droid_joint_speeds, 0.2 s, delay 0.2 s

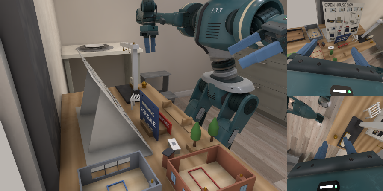R joints 94 53 -79 130 -77 92 -51, 330 -154 215, -1 14 -99, 78 63 8, 51. L joints -21 56 64 118 -75 86 -23, 356 431 302, 69 -48 -54, -55 -84 3, 110. Torso joints 437. Base. Camera 722 765 394, -33 -86 -40, -93 36 -1

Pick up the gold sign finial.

[-0.30, -0.01, -0.40, -0.12, -0.61, -0.19, -0.77, 0.53, 0.00, 0.00, 0.00, 0.00, 0.00, 0.00, 0.00, 0.00, 0.000, 0.000, 0.000, 0.00]
